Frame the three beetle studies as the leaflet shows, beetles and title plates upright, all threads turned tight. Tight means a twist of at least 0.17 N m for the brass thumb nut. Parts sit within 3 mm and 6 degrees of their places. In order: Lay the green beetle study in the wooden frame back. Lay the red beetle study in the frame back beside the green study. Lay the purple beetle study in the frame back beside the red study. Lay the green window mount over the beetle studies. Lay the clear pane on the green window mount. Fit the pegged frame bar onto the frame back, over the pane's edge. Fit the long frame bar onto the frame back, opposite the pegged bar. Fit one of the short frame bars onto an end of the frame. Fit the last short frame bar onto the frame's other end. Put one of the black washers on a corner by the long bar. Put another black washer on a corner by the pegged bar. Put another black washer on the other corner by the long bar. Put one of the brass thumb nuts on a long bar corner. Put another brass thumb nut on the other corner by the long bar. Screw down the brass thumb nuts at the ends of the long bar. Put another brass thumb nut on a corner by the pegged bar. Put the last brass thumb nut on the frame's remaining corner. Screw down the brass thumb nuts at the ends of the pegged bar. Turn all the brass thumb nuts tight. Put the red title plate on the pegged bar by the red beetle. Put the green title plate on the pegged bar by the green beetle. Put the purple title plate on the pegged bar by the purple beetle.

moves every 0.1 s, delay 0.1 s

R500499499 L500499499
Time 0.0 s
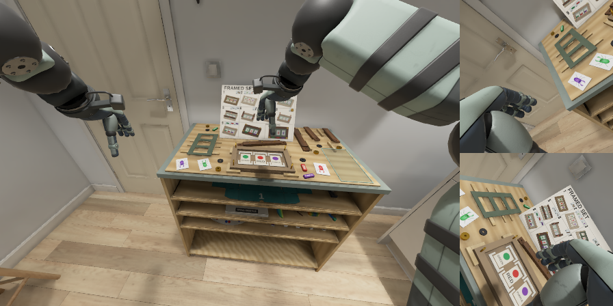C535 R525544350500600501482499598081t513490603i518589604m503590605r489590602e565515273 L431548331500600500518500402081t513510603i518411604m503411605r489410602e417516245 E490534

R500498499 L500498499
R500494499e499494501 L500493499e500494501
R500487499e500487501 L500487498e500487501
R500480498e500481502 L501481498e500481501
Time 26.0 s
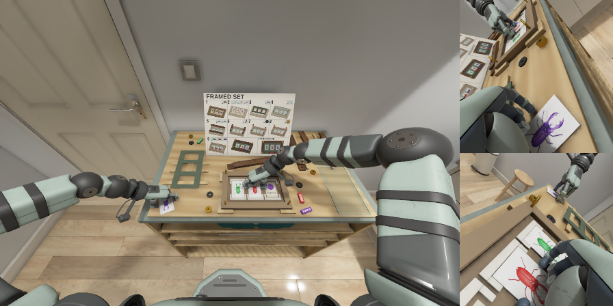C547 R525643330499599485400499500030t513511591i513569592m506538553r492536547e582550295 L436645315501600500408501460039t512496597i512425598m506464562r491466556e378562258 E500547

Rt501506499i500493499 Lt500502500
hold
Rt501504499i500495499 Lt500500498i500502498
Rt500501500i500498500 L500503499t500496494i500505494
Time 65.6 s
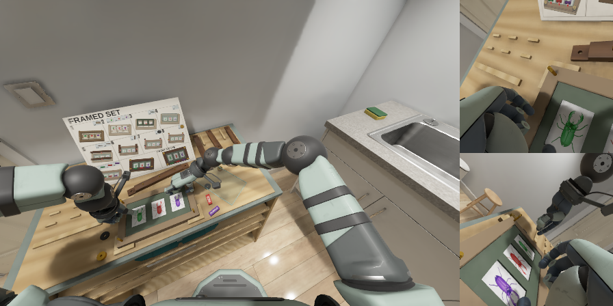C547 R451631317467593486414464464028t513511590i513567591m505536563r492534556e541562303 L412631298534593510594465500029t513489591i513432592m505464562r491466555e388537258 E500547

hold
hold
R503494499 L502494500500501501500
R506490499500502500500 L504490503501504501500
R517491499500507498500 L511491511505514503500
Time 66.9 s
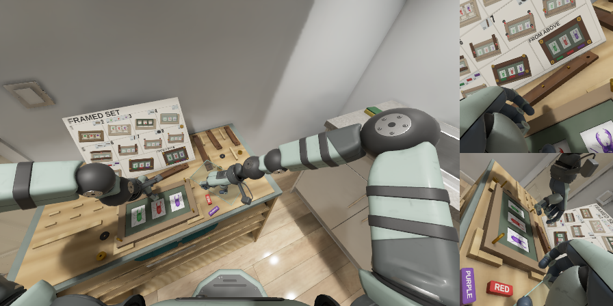C547 R486626318478597503404477518028t513511590i513567591m505536563r492534556e571540294 L432627320527596507554491416029t513489591i513432592m505464562r491466555e389539263 E500547

R550498499502523497500 L530497530511544506500e490522501
R539498498502519498500 L530497526510545505500
R527498498502513499500 L530497522510545505500
R514499499501507499500 L529498518509545505500
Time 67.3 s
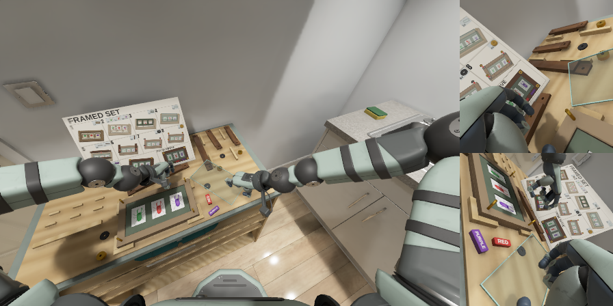C547 R505625318484598512414480546028t513511590i513567591m505536563r492534556e585535285 L442626332523597506501506400029t513489591i513432592m505464562r491466555e385547264 E500547

R505500500 L529499514508546505500
L529499511508546505500
L529499510508546504500
L529499510507545504500
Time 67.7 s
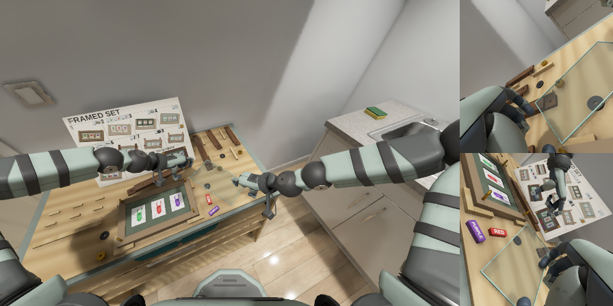C547 R511625318486598514418480554028t513511590i513567591m505536563r492534556e587534283 L456625340518598505433515427029t513489591i513432592m505464562r491466555e391548273 E500547

L529499509506545505500
L528499509505544505500
L526499508504541504500
L521500506503532503500
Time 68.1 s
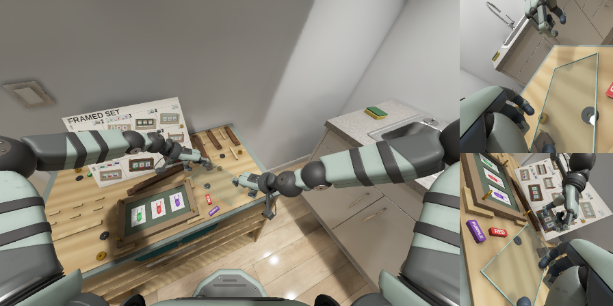C548 R511625318486598514418480554028t513511590i513567591m505536563r492534556e587534283 L466625344514599504404514477029t513489591i513432592m505464562r491466555e406546287 E500547

L514499503502522502500
L506499500501511501500
hold
L499500498500500500500
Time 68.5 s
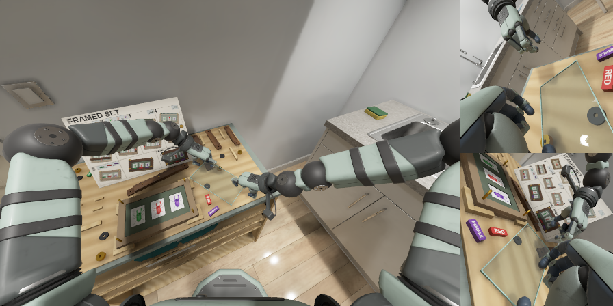C548 R510625318486598514418480554028t513511590i513567591m505536563r492534556e587534282 L473625346511599503402510520029t513489591i513432592m505464562r491466555e418548294 E500547

hold
hold
hold
hold
hold
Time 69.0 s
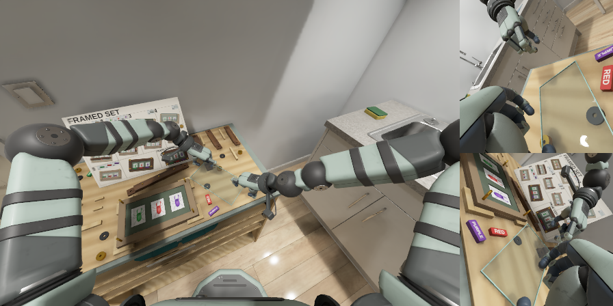C548 R511625318486598514418480554028t513511590i513567591m505536563r492534556e587534283 L473625346511599502402510520029t513489591i513432592m505464562r491466555e418548294 E500547

L499499499
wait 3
B503501500
B512505501
B523510502
B527512502
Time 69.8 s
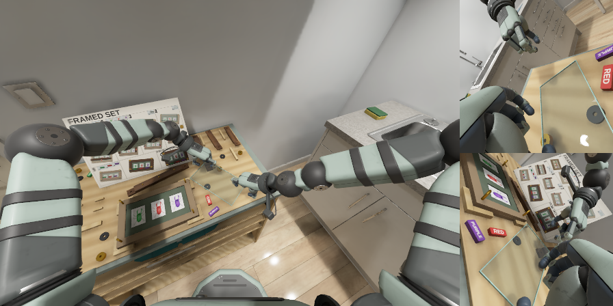C547 R510625319485598515418480553028t513511590i513567591m505536563r492534556e586534284 L473625347510599503402510520029t513489591i513432592m505464562r491466555e417548296 E500547

B520509501
hold
hold
R504495490
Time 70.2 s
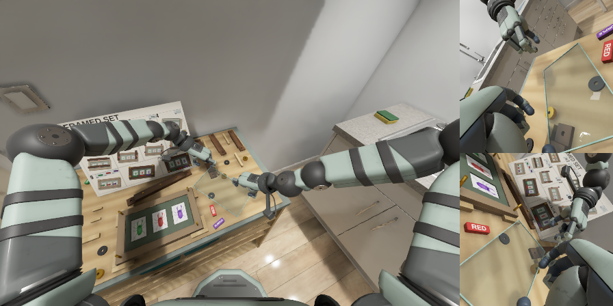C548 R511626317486598513418481554028t513511590i513567591m505536563r492534556e588533279 L474626345511599501403511520029t513489591i513432592m505464562r491466555e419547291 E500547

hold
hold
hold
hold
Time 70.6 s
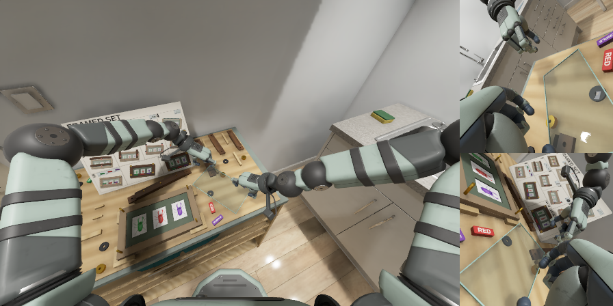C547 R510625318486598515418480554028t513511590i513567591m505536563r492534556e587534284 L473625347510599503402510520029t513489591i513432592m505464562r491466555e417548296 E500547

hold
hold
hold
R500511500 L500509500
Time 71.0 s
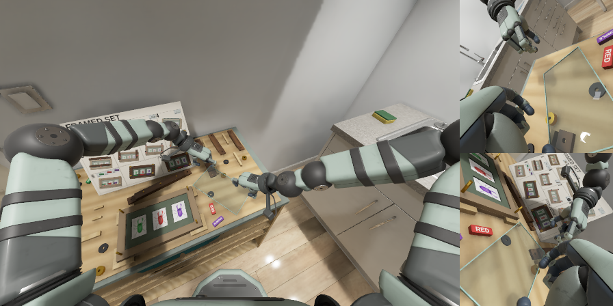C548 R511625318486598514418480554028t513511590i513567591m505536563r492534556e587534283 L473625346511599503402510520029t513489591i513432592m505464562r491466555e418548294 E500547

R501523500 L499518500
R501527500 L499520500501500500500
R501522500 L500516499
R500512498 L500509498
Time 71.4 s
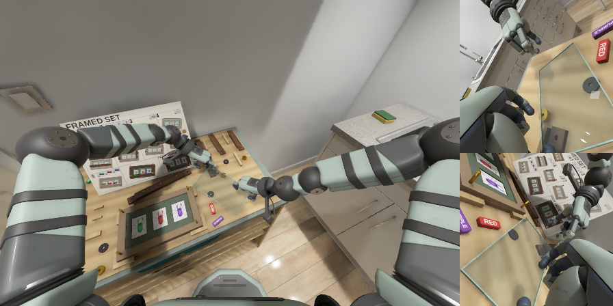C548 R511631318486598514418480554028t513511590i513567591m505536563r492534556e587540287 L473630347511599502402510520029t513489591i513432592m505464562r491466555e418551296 E500547

hold
hold
hold
R498510500 L498510499
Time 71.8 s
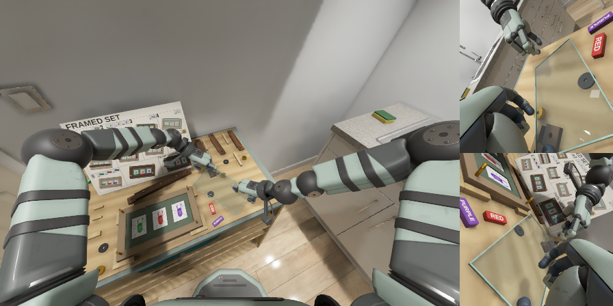C548 R511636318486598514418480554028t513511590i513567591m505536563r492534556e586542289 L473633347511599504402510520029t513489591i513432592m505464562r491466555e418552296 E500547

R497520500 L497520498
R498523500 L497522499
R499518501 L498517500
R500510499 L499509499500500500500
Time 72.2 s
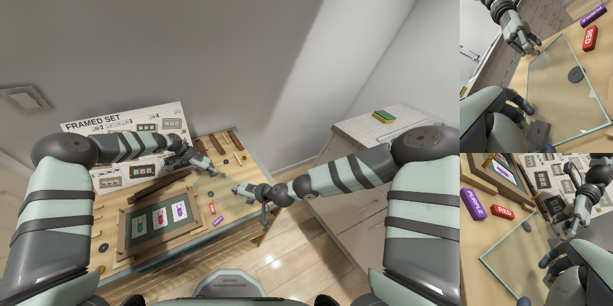C548 R510642318486598514418480554028t513511590i513567591m505536563r492534556e585548292 L472640346511599503402510520029t513489591i513432592m505464562r491466555e419556297 E500547

R500502498500499500500 L500503498
hold
hold
R499501501 L501499498
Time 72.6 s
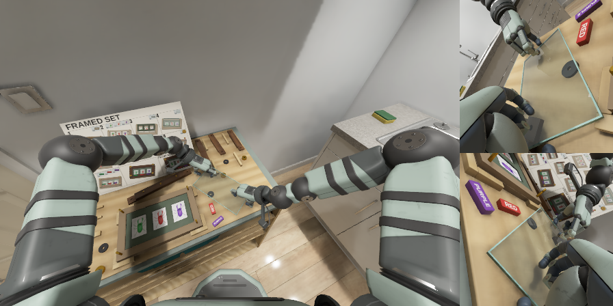C548 R510645318486598514417480553028t513511590i513567591m505536563r492534556e585550293 L472642347511599503402510520029t513489591i513432592m505464562r491466555e419558298 E500547

R498502502 L502499498
R497501501 L502499498
R497502501 L502499498
R496502502 L502500497
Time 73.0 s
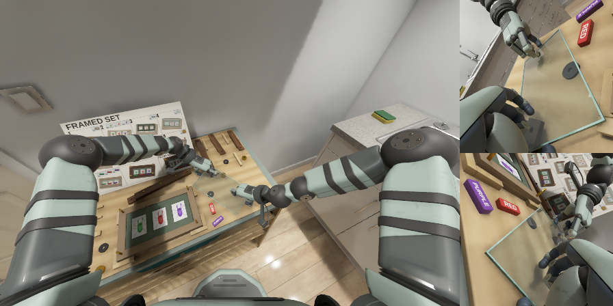C547 R509645319486598514417480553029t513511590i513567591m505536563r492534556e584550294 L472642346510599503402510520029t513489591i513432592m505464562r491466555e419557299 E500547

R496502502 L502500498
R496502502t500501500 L502500498t499500500
R496501502 L502500498
R497500502 L502498498
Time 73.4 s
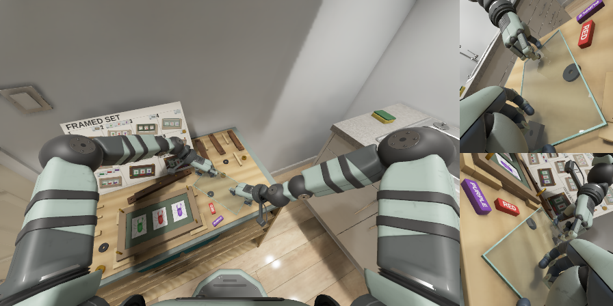C547 R508645320486598514417481553029t513510591i513567591m505536563r492534556e582550294 L473642346510599503402510520029t513489591i513432592m505464562r491466555e419557299 E500547

R497499501 L501497499
R498496501502500503500 L501495499498500497500
R498493500504500506500 L500492499496501494500t501499499
R499490499506500509500t499502499 L500489498495501492500
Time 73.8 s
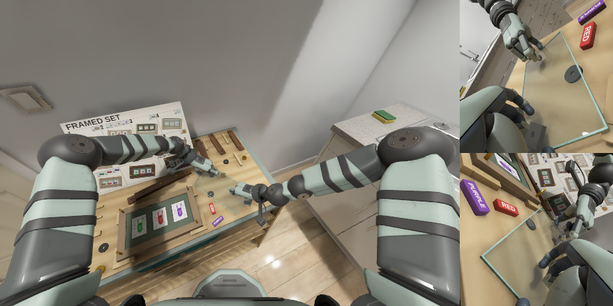C547 R508645320486598514417481553029t513510591i513567591m505536563r492534556e583550294 L474642346511599503402510520030t511490591i513432592m505464562r491466555e419557298 E500547

R500487499507500510500 L501487498494501490500
R501485499507500510500t499503499 L501485498493500490500t502498499
R500484500507500510500t499503499 L500486498494500491500
R499489499 L500491498496500494500
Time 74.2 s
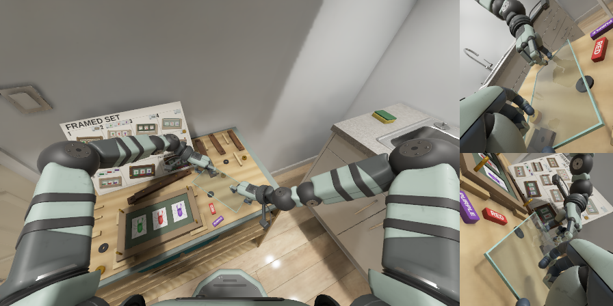C548 R508640320473594522421465550029t513510591i513567591m505536563r492534556e591555291 L473637346524597494405525519030t512490591i513432592m505464562r491466555e415561297 E500547

Lt503498499
hold
Rt499503499
R499496501 L502497497t502498499
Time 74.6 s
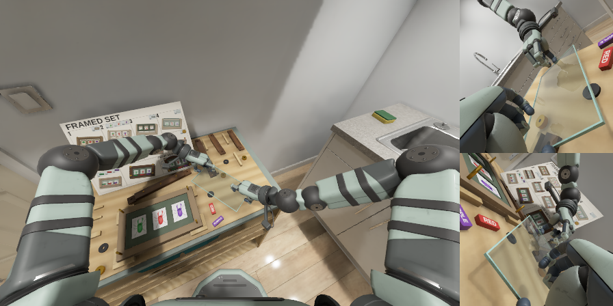C548 R508638320469592525423460549029t513511591i513567591m505536563r492534556e594556290 L473634346529595491406530518029t513489591i513432592m505464562r491466555e414563297 E500547

R498489500 L502490497
R497480500501499501500 L501482496
R494477499500497501500 L497479493500498499500
R491479498500496500500t499503498 L492481489500496499500
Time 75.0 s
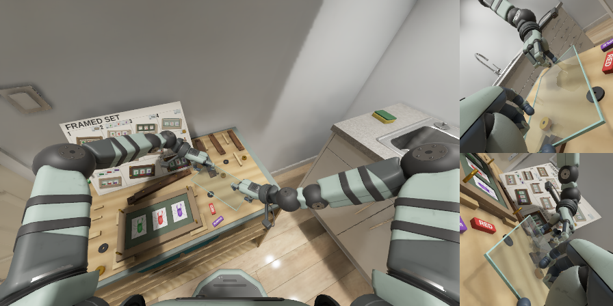C548 R508634320468591525422460549028t513511591i513567591m505536563r492534556e594553288 L473631345529595491406530518029t513489590i513432592m505464562r491466555e413561296 E500547

R486486497500493500500 L485489484500493499500
R482492496500491500500 L479496480500491499500
R480496496500489500500 L477500477499490499500t501498499
R479496495500488500500 L476500476499489499500e469496473
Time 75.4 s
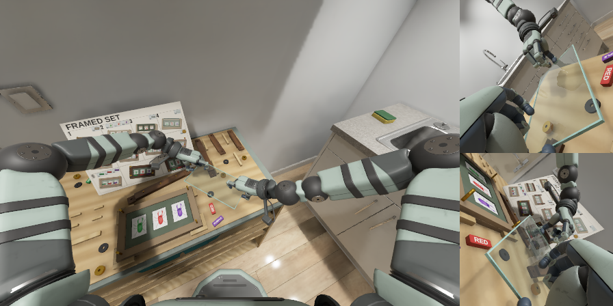C548 R504629318467592521418461541028t512511590i513567591m505536563r492534556e591548288 L466626341531595494405531509029t513489590i513432592m505464562r491466555e404555290 E500547

R478496495500488500500t500502499 L476500476499489499500
R478496495500489500500e484500509 L476500476499489499500
R478497495500489500500 L477500476499489499500
R478497495500488500500 L478500476500488499500
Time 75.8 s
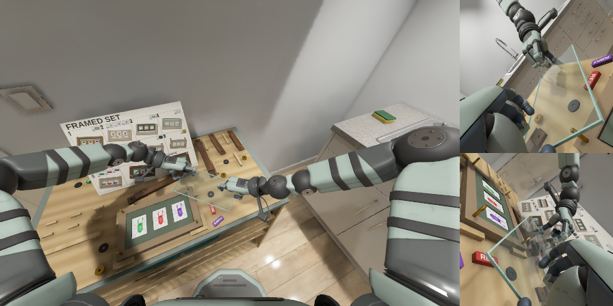C548 R496629316465592515412462528028t513511590i513567591m505536563r492534556e586547291 L456626332533594498406532493029t513489590i513432592m505464562r491466555e392554277 E500547

R477497494500488500500 L478499476500488499500
R477497494500488500500t500502499 L478499475499489499500
R476497495500488500500 L478499475499489500500
R476497495499488500500 L478500476500488500500
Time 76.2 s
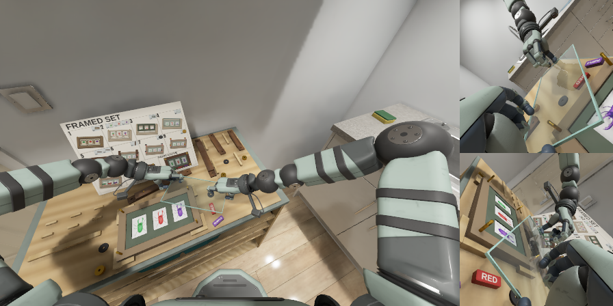C548 R488629314464593509408463513028t513511590i513567591m505536563r492534556e578547295 L445627323534594503409534477029t513489590i513432592m505464562r491466555e382555262 E500547

R477497495499489500500 L480499477500489499500e481528455
R478498494500490500500 L481499478499490499500e482550453
R479498494500490500500 L484499479499491500500e490575457
R480498495499490500500 L486499479499491500500t502499500e500576463
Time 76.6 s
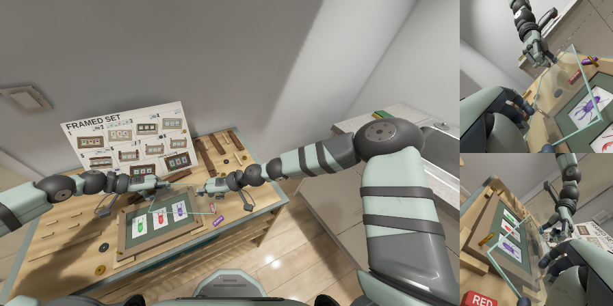C547 R480628313464593503407464500028t513511590i513567591m505536563r492534556e570547298 L437627316534594507413534464028t513489590i513432592m505464562r491466555e373567243 E500547

R480498495499490501500 L487499479499491499500e506555469
R477497494500490501500 L484501477499490500500e508537468
R475497493500489501500t499502499 L482500476499489500500e510531468
R473497493499488500500 L481499476499489500500
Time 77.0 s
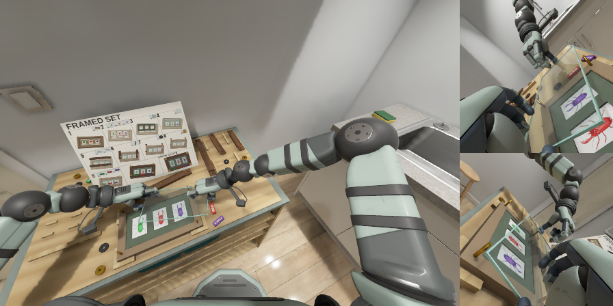C547 R471628311465594496408465486028t513511590i513567591m505536563r492534556e563549300 L429627307534594511420535451029t513489591i513432592m505464562r491466555e375593228 E500547

R473498493499488500500 L482500477499489500500t502498499
R474498493499489500500 L484500479500489500500e512513470
R477498493499490501500 L486500481500490499500e510506472
R481499493500492501500 L489501483499492500500e508503477
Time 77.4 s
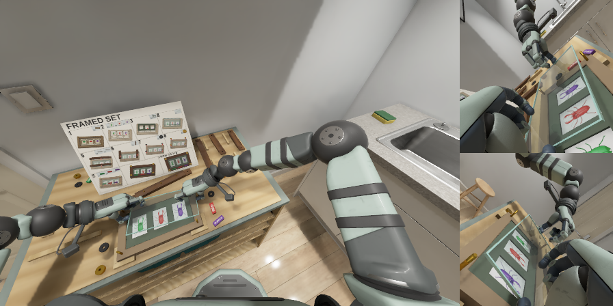C547 R461628309467594490411465472028t513511590i513567591m505536563r492534556e552552302 L420627298532594516429534438029t513489591i513432592m505464562r491466555e380602215 E500547

R485502494500494501500 L493504487499494500500t502498499e506500482
R490507496500496501500 L497508493e504498487
R494510496 L500510497e502497492
L502506499500499500500e500498497
